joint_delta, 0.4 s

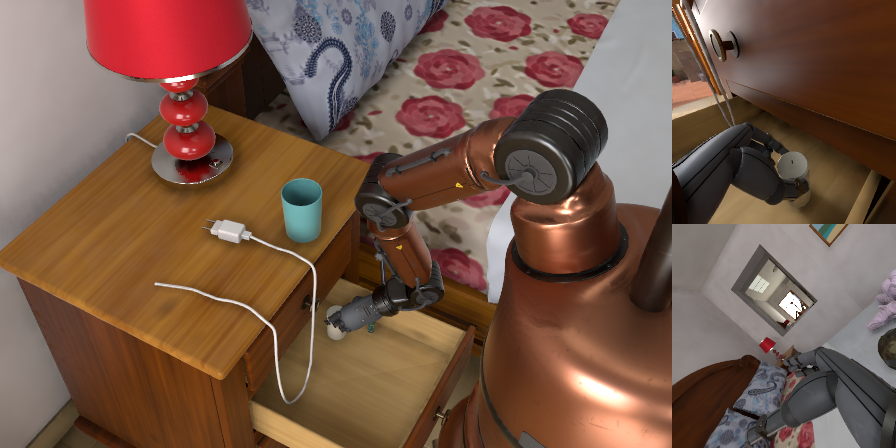R joints 10 37 3 121 -46 -67 95, 554 -63 706, 30 94 16, 95 -30 -4, 81, tips 13 -10 103, 18 89 104, 3 90 105, -11 90 102. L joints 84 107 17 68 31 -74 48, 97 523 68, 21 61 -77, 94 -33 -1, 22, tips 13 -14 104, 12 -61 105, 5 -37 56, -8 -34 51. Torso joints 17. Camera -761 30 1350, 60 35 -72, 49 -87 -1

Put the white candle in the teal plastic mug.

L507443506646505419550485t501485497i502515496m500499497r500499497
